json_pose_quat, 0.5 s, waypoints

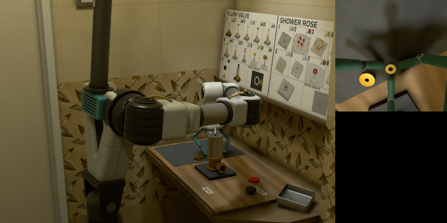R 553 181 -1, 0 0 -100, 36 -93 0, 35, tips 0 -24 168, 21 12 167, -20 12 167. Camera -503 -1278 727, 49 83 -27, 86 -51 -2
{"arm": {"position": [0.553, 0.181, -0.001], "rotation": [0.001, 0.983, 0.183, -0.001], "gripper": 0.035, "thumb": [0.000, -0.024, 0.168], "index": [0.021, 0.012, 0.167], "middle": [-0.020, 0.012, 0.167]}}

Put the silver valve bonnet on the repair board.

{"arm": {"position": [0.552, 0.179, 0.042], "gripper": 0.052, "thumb": [0.000, -0.035, 0.180], "index": [0.030, 0.017, 0.180], "middle": [-0.030, 0.018, 0.180]}}
